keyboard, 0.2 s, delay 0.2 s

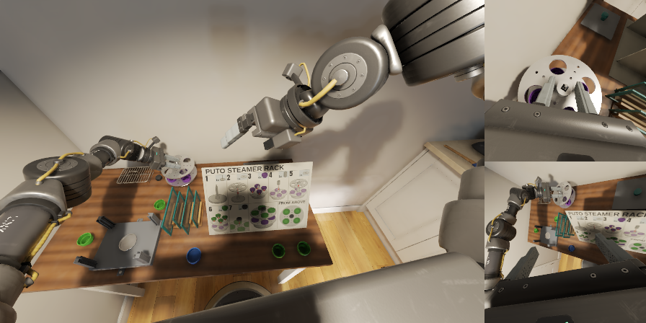R 16 235 273, -56 77 29, 80 42 42, 110. L -326 597 544, 68 67 29, 39 0 -92, 38. Base. Camera 1536, 0 73 68, 100 0 0

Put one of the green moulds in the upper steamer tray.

L> a15 r20 s10
